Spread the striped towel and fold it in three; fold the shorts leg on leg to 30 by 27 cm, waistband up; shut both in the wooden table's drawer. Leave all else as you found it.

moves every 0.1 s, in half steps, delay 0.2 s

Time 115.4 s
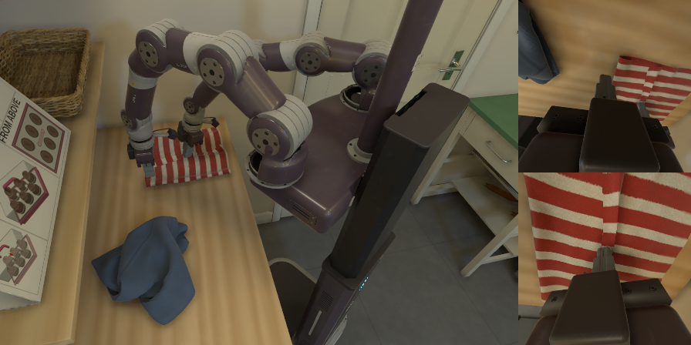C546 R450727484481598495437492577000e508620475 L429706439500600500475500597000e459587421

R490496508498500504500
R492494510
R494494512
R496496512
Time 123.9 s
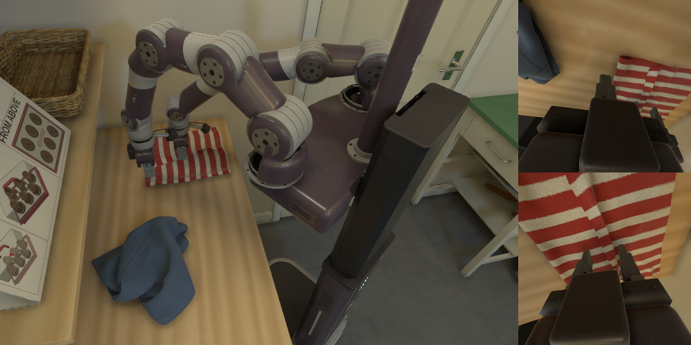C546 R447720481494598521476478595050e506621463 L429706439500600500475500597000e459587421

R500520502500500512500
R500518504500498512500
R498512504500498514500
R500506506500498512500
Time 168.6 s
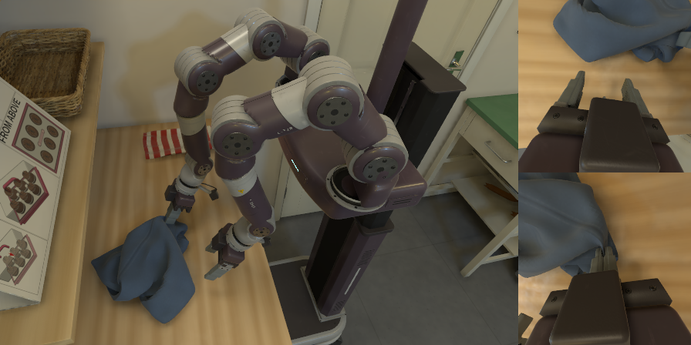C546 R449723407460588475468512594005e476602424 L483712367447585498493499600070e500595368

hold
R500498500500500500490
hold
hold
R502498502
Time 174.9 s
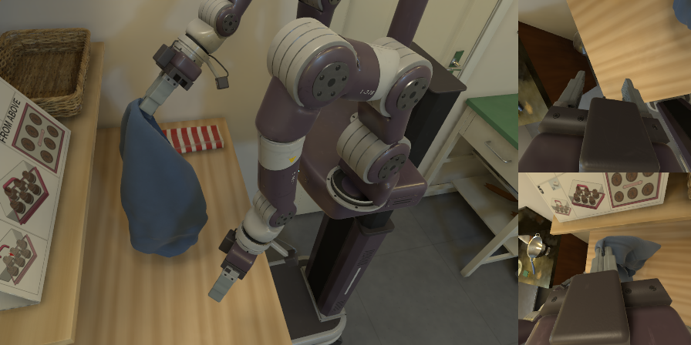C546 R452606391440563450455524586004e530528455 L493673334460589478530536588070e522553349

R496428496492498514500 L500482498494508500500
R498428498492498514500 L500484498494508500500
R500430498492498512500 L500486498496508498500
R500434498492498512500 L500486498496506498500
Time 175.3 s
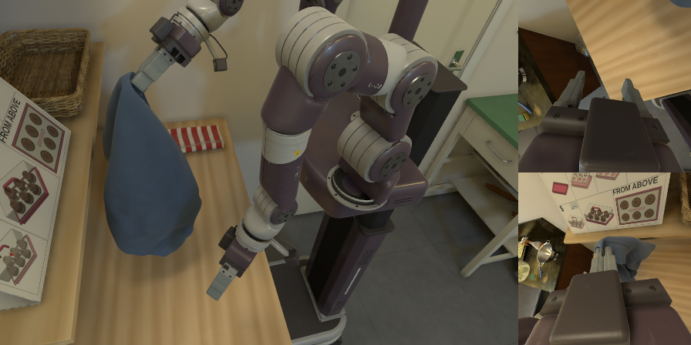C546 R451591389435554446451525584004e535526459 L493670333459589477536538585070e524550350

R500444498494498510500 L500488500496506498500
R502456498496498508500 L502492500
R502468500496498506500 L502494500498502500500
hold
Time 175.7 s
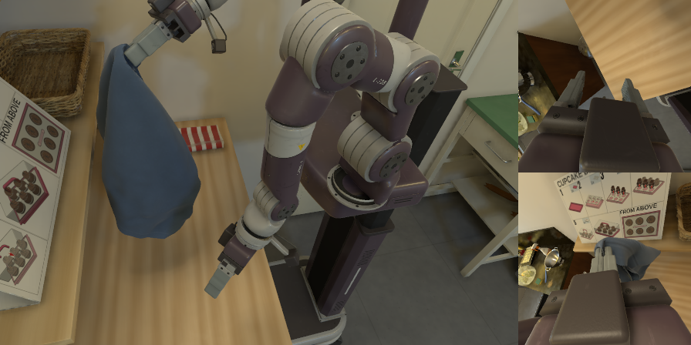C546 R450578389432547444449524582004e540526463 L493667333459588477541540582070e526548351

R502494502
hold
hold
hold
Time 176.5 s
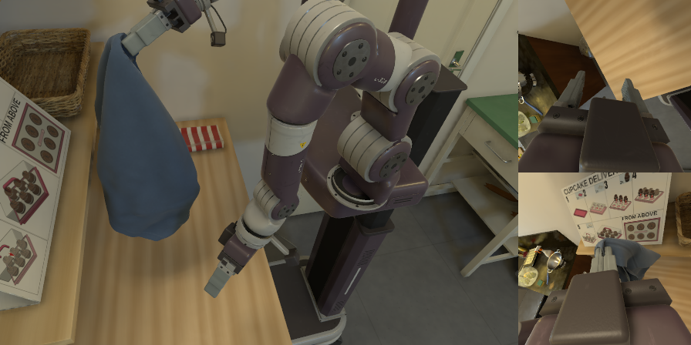C546 R450575389431544443448524582004e541525464 L493667332459588476542541581070e527548351

hold
hold
hold
hold
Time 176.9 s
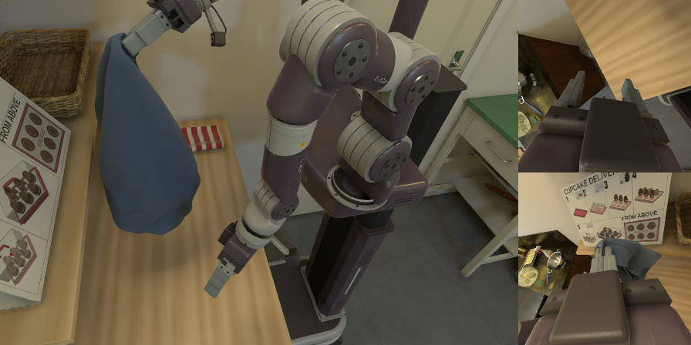C546 R450575389431544443448524582004e541525464 L493667332459588476542541581070e527548351

hold
hold
hold
hold
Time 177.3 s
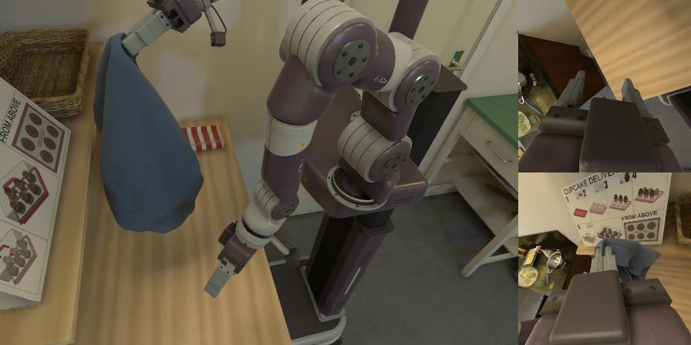C546 R450575389431544443448524582004e541525464 L493667332459588476542541581070e527548351

hold
hold
hold
hold
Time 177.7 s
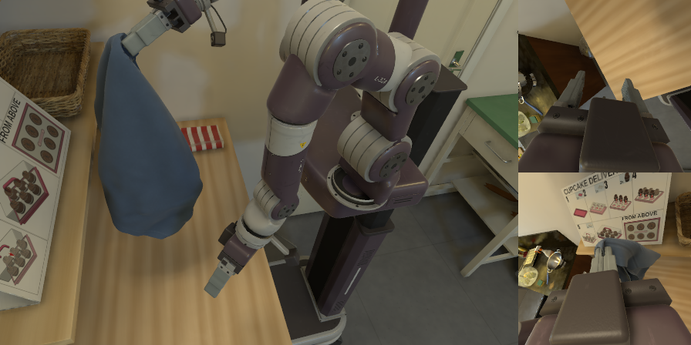C546 R450575389431544443448524582004e541525464 L493667332459588476542541581070e527548351

hold
hold
hold
hold
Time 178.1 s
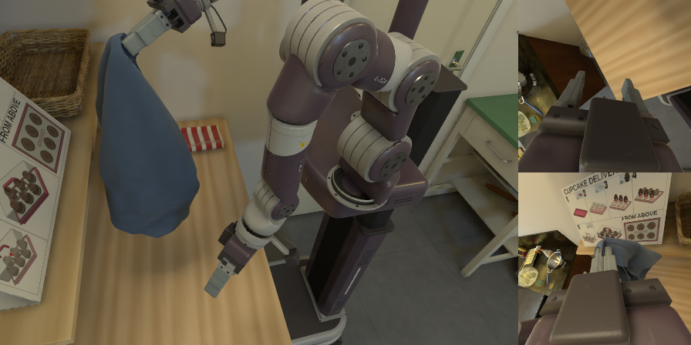C546 R450575389431544443448524582004e541525464 L493667332459588476542541581070e527548351

hold
hold
hold
hold
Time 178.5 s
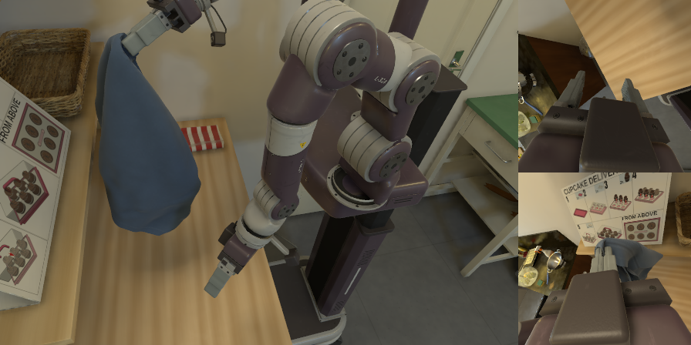C546 R450575389431544443448524582004e541525464 L493667332459588476542541581070e527548351

hold
hold
hold
hold
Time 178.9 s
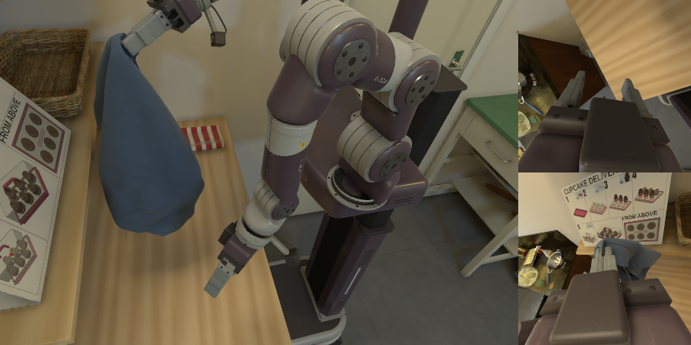C546 R450575389431544443448524582004e541525464 L493667332459588476542541581070e527548351

hold
hold
hold
hold
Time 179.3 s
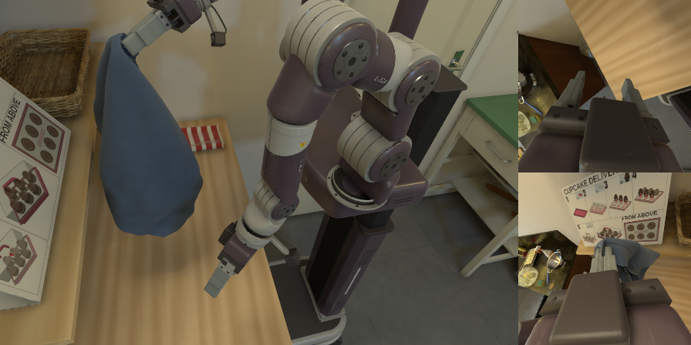C546 R450575389431544443448524582004e541525464 L493667332459588476542541581070e527548351

hold
hold
hold
hold
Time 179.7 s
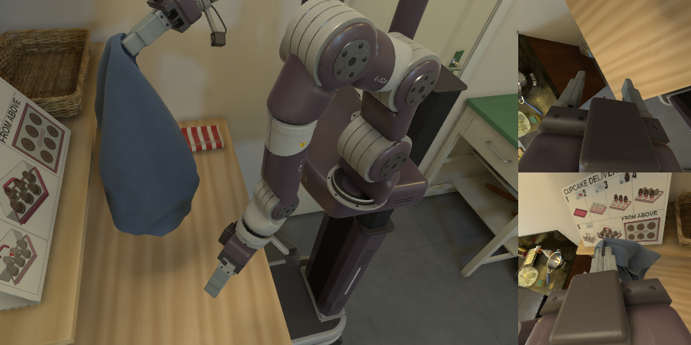C546 R450575389431544443448524582004e541525464 L493667332459588476542541581070e527548351

hold
hold
hold
hold
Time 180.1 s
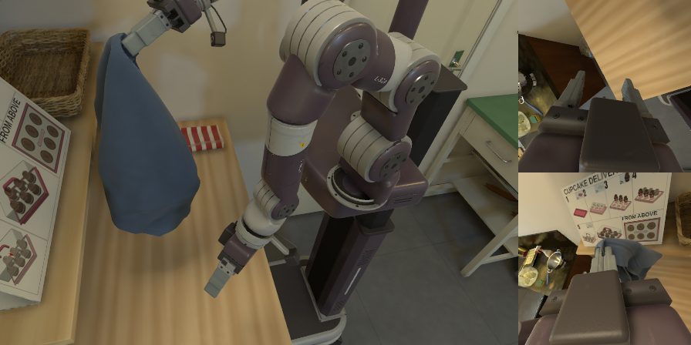C546 R450575389431544443448524582004e541525464 L493667332459588476542541581070e527548351

hold
hold
hold
hold
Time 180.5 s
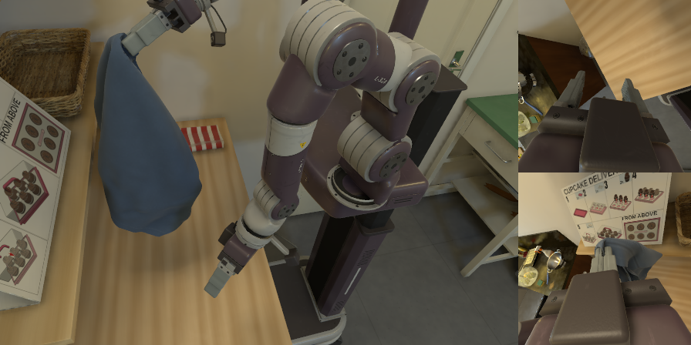C546 R450575389431544443448524582004e541525464 L493667332459588476542541581070e527548351

hold
hold
hold
hold
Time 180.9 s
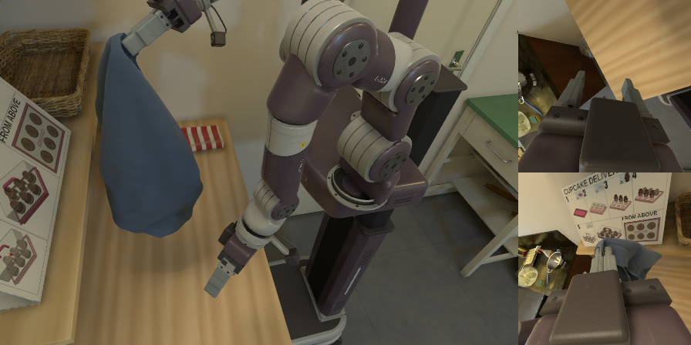C546 R450575389431544443448524582004e541525464 L493667332459588476542541581070e527548351

hold
hold
hold
hold
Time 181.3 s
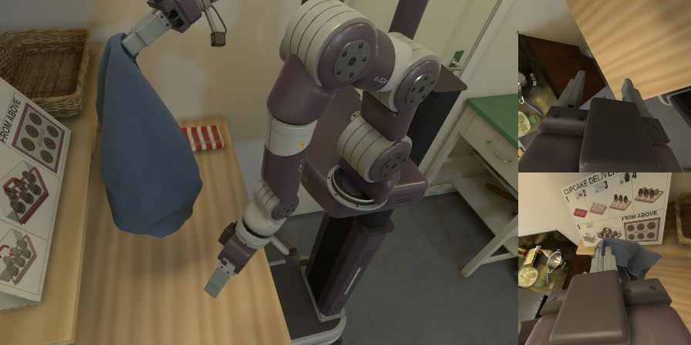C546 R450575389431544443448524582004e541525464 L493667332459588476542541581070e527548351

hold
hold
hold
hold
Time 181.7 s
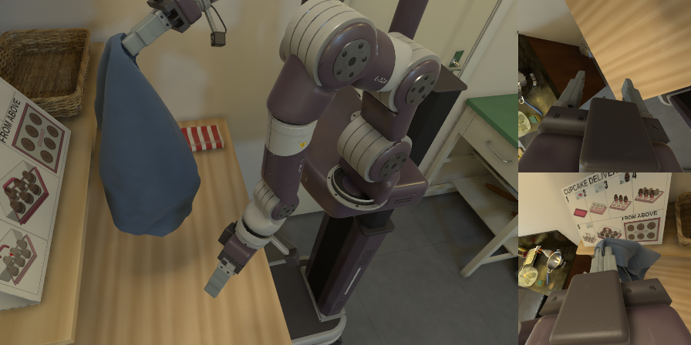C546 R450575389431544443448524582004e541525464 L493667332459588476542541581070e527548351

hold
hold
hold
hold
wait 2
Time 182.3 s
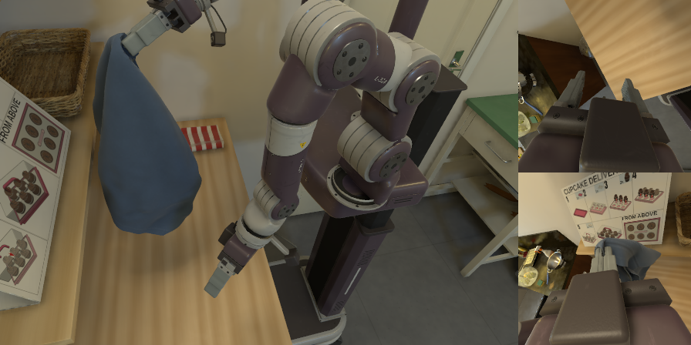C546 R450575389431544443448524582004e541525464 L493667332459588476542541581070e527548351

hold
hold
hold
hold
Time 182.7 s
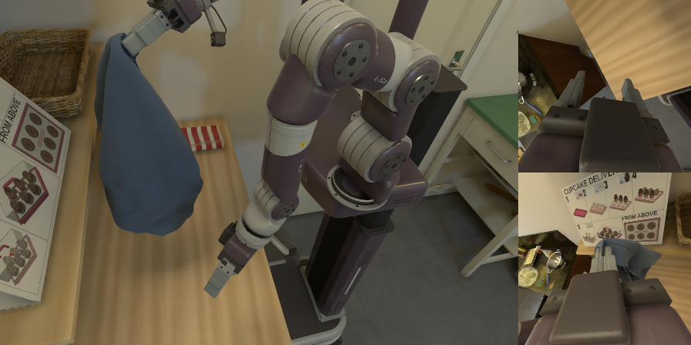C546 R450575389431544443448524582004e541525464 L493667332459588476542541581070e527548351

hold
hold
hold
hold
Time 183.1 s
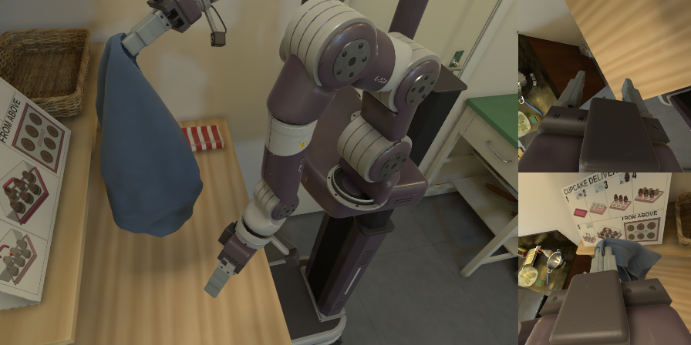C546 R450575389431544443448524582004e541525464 L493667332459588476542541581070e527548351

hold
hold
hold
hold
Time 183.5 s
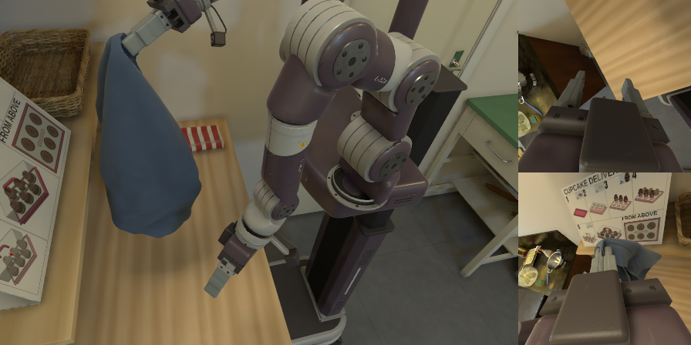C546 R450575389431544443448524582004e541525464 L493667332459588476542541581070e527548351

hold
hold
hold
hold
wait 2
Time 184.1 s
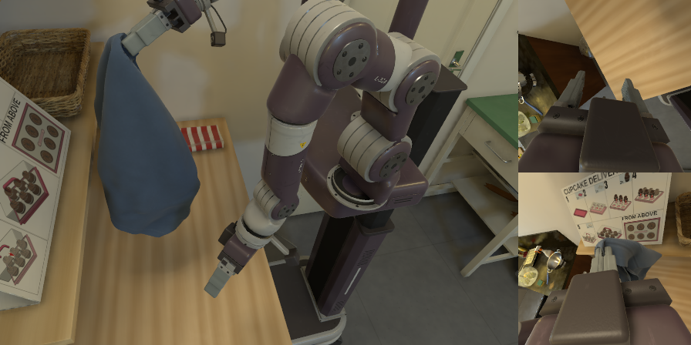C546 R450575389431544443448524582004e541525464 L493667332459588476542541581070e527548351

hold
hold
hold
hold
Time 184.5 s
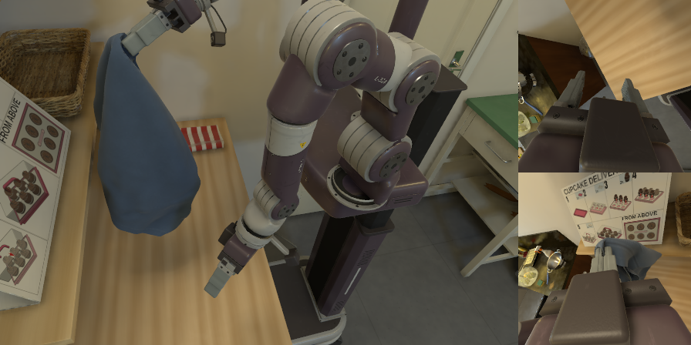C546 R450575389431544443448524582004e541525464 L493667332459588476542541581070e527548351

hold
hold
hold
hold
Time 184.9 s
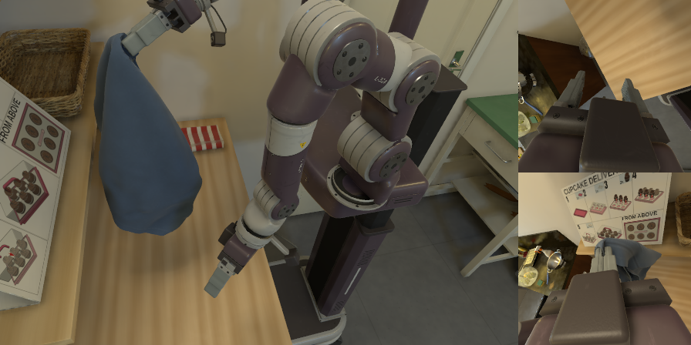C546 R450575389431544443448524582004e541525464 L493667332459588476542541581070e527548351

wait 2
R506498494498498500500 L506496494502498500500
R510500484498496500500 L514496484502496498500
R516502474498494498500 L522496474502492498500
R520504468498494496500e488492490 L528496468504488496500e510498490
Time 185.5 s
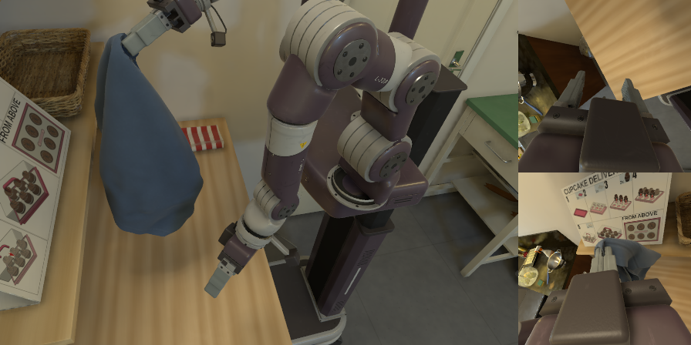C546 R450575388431544442448525581004e541525464 L493667332459588477541540582070e527547351

R526508460498494494500 L532494460504484496500
R530512452498492492500 L534492454504482496500
R532516448498492492500 L536494454506482494500
R532514448498494492500 L536494456506482494500
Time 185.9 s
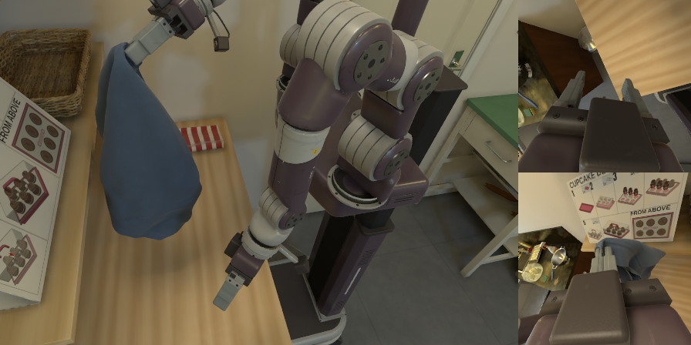C546 R453576382435546439445527579004e538524462 L498666325463590476535537586070e531546347

R532516450496494492500 L534494460506480494500
R532518450498494492500 L530494462504480494500
R532518450498494494500 L528494468504480494500
R532518450498492494500e484504472 L526494470504480494500e512498490
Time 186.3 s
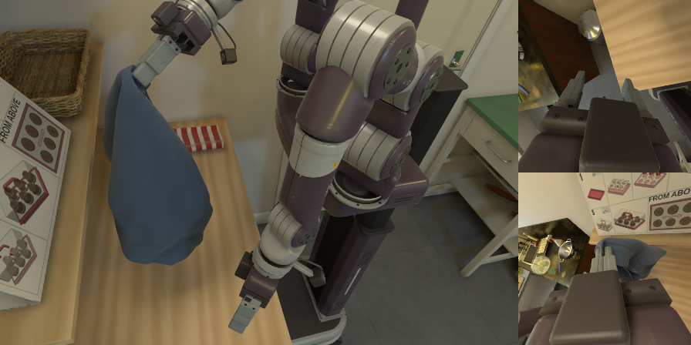C546 R459580371443550435443532575004e534525457 L505665315470592476525532591070e535545342

R530518452498492494500e488520478 L524496472506480494500
R530522454498492492500e490528478 L522498478506482494500
R528516456498494492500 L518492482504484494500
R528524456500494492500e492502482 L518496484506484496500e502498488
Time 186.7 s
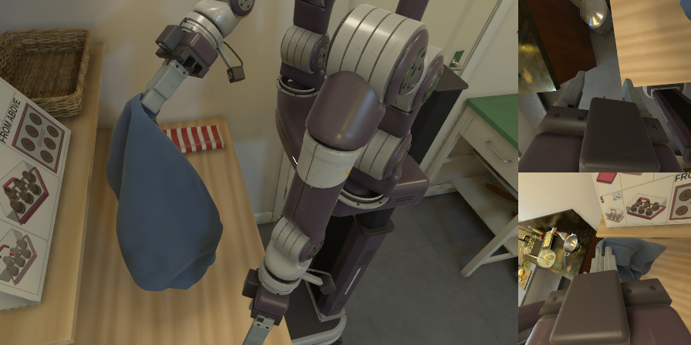C546 R464586361449552432441536572004e531526451 L511665308477594476513527595070e537544339

R526526456500494494500e486510466 L516498484506484498500
R524530456502494494500e486510464 L516498486506484498500
R522528462502494494500 L514498488506486498500
R522524468500496496500e494508484 L510498492504488500500e498496484
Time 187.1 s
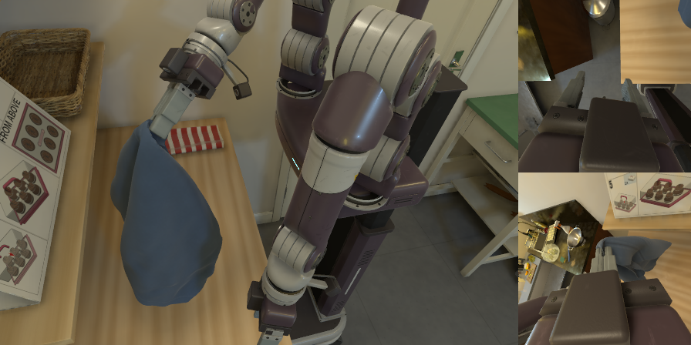C546 R468591351455555429440540569004e528528445 L514664304483596478502523597070e538544337

R518518478500496496500e492512478 L508498498502492500500e496496486
R514512486e494508484 L506498500502494500500e498498492
R508504494 L504498502502496500500e500500496
Le500500496
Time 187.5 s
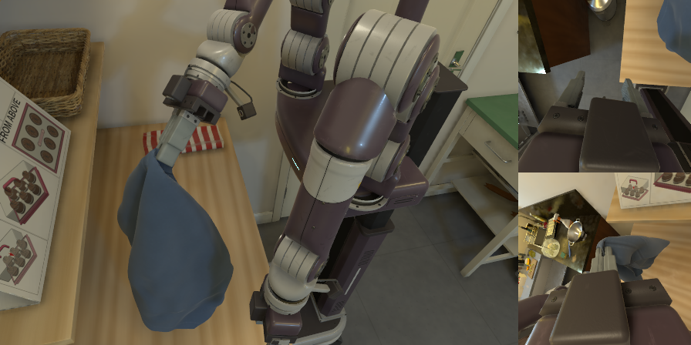C546 R472597344460558429439541568004e525531439 L516664302486597479493520598070e538544334

R504496502
hold
hold
hold
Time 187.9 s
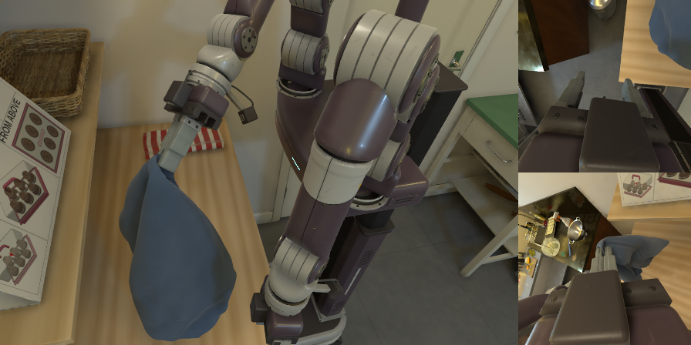C546 R472598342461558429439541568004e525531437 L516665302486597480492519598070e538544334

hold
hold
R504496504 L502496504
hold
